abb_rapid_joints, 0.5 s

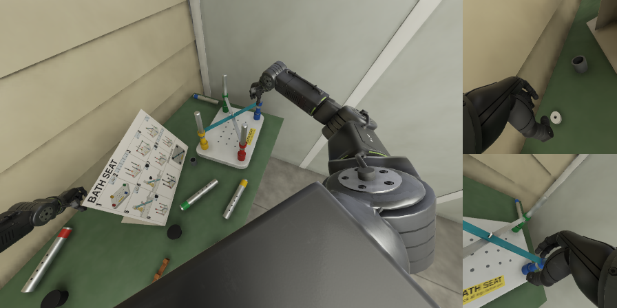R joints 47 57 -41 78 50 -60 22, 614 -448 246, 2 -6 -100, 99 -17 3, 37, tips 13 14 105, 20 64 106, 6 64 105, -8 34 55, -18 33 50. L joints 71 52 -114 65 77 -15 29, 586 389 70, -2 -5 -100, -100 3 2, 23, tips 14 -15 91, 13 -64 91, 5 -36 62, -8 -34 55, -18 -33 50. Torso joints 713. Base. Camera 117 -35 711, 49 -28 -82, -49 -87 0
T_ROB_R: MoveAbsJ [47.2,57.4,-41.3,78.1,49.7,-59.8,22.5], vmax, fine, tool0;
T_ROB_R: g_MoveTo 36.7;
T_ROB_R: Set_thumb [13.0,14.5,104.8];
T_ROB_R: Set_index [20.0,63.9,105.6];
T_ROB_R: Set_middle [5.5,63.7,104.8];
T_ROB_R: Set_ring [-8.5,33.6,55.3];
T_ROB_R: Set_little [-17.6,33.1,49.7];
T_ROB_L: MoveAbsJ [71.1,52.1,-113.8,65.0,77.0,-14.8,29.5], vmax, fine, tool0;
T_ROB_L: g_MoveTo 23.0;
T_ROB_L: Set_thumb [13.6,-14.7,90.8];
T_ROB_L: Set_index [13.3,-64.2,91.5];
T_ROB_L: Set_middle [5.2,-36.4,62.4];
T_ROB_L: Set_ring [-8.1,-33.6,55.2];
T_ROB_L: Set_little [-18.1,-32.8,50.0];
Set_torso [712.8];
Set_base [0.0,0.0,0.0];

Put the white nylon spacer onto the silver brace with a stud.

T_ROB_R: g_MoveTo 36.8;
T_ROB_R: Set_thumb [12.8,14.4,104.7];
T_ROB_R: Set_index [19.9,63.4,104.8];
T_ROB_R: Set_middle [5.5,64.1,104.9];
T_ROB_R: Set_ring [-8.6,33.9,54.5];
T_ROB_R: Set_little [-17.4,33.1,49.8];
T_ROB_L: MoveAbsJ [66.9,48.5,-114.1,58.8,76.9,-10.5,26.8], vmax, fine, tool0;
T_ROB_L: g_MoveTo 22.9;
T_ROB_L: Set_thumb [13.9,-14.3,90.7];
T_ROB_L: Set_index [13.6,-63.7,92.1];
T_ROB_L: Set_middle [5.2,-36.4,62.5];
T_ROB_L: Set_little [-17.8,-32.7,49.3];
Set_base [0.1,0.1,0.0];
